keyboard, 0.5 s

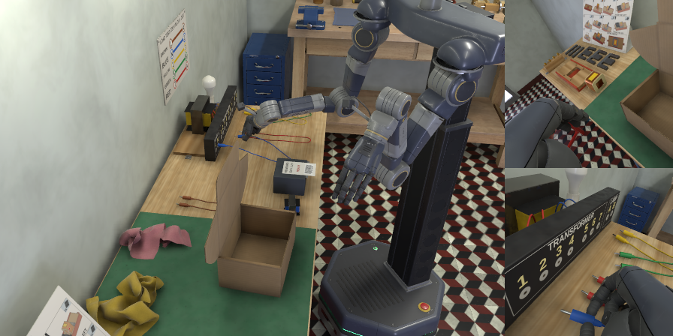R -49 1055 1718, -42 91 -1, -3 0 100, 1, tips 18 34 106, 18 57 108, 7 44 67, -10 40 60, -21 40 54. L 235 783 1042, -19 98 11, 50 0 86, 96, tips 15 12 123, 21 -106 124, 4 -106 125, -13 -107 122, -28 -104 102. Base. Camera 1089, -1 57 82, 100 1 0

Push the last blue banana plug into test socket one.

R> a33 f4 s7 e9 x1
